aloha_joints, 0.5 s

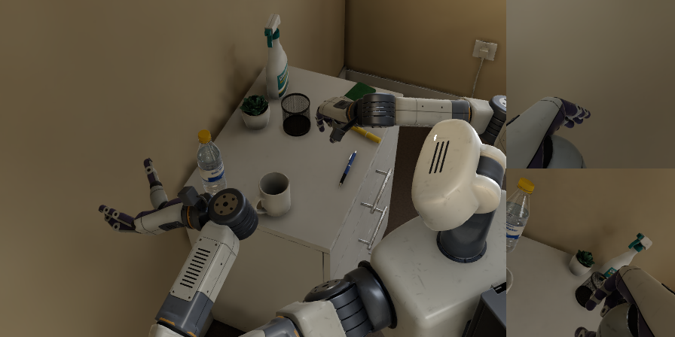R joints 70 30 -64 113 38 -85 58, 576 -36 194, 19 7 -98, 95 24 20, 13, tips 15 27 124, 15 66 126, 6 44 74, -10 40 66, -21 39 60. L joints 38 103 -6 143 -136 101 13, 415 470 466, 97 24 4, 20 -88 43, 96, tips 15 12 123, 21 -106 124, 4 -106 125, -13 -107 122, -28 -104 102. Torso joints 588. Base. Camera -370 485 1360, 61 -20 -76, -42 -90 -9
[0.672, 1.794, -0.102, 2.492, -2.368, 1.762, 0.228, 1.00, 0.015, 0.012, 0.123, 0.021, -0.106, 0.124, 0.004, -0.106, 0.125, -0.013, -0.107, 0.122, -0.028, -0.104, 0.102, 1.228, 0.521, -1.124, 1.977, 0.656, -1.477, 1.014, 0.14, 0.015, 0.027, 0.124, 0.015, 0.066, 0.126, 0.006, 0.044, 0.074, -0.010, 0.040, 0.066, -0.021, 0.039, 0.060, 0.588, 0.000, 0.000, 0.000]

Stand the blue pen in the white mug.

[0.679, 1.795, -0.115, 2.494, -2.371, 1.759, 0.231, 1.00, 0.015, 0.012, 0.123, 0.021, -0.106, 0.124, 0.004, -0.106, 0.125, -0.013, -0.107, 0.122, -0.028, -0.104, 0.102, 1.270, 0.484, -1.418, 1.999, 0.387, -1.554, 0.798, 0.14, 0.015, 0.026, 0.124, 0.015, 0.067, 0.126, 0.006, 0.044, 0.073, -0.010, 0.040, 0.066, -0.021, 0.040, 0.059, 0.589, 0.000, 0.000, 0.000]
